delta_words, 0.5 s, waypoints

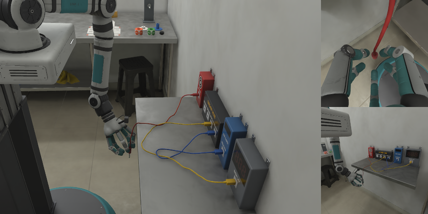R -115 861 945, 51 74 -43, -85 48 -18, 46, tips 0 -31 146, 30 -9 146, 18 25 147, -19 25 146, -29 -10 146. Camera 1511, 2 55 83, 100 -4 0

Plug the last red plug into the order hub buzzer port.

R right 0 close 17t500510500i491503500m494492500r506492500l509503500
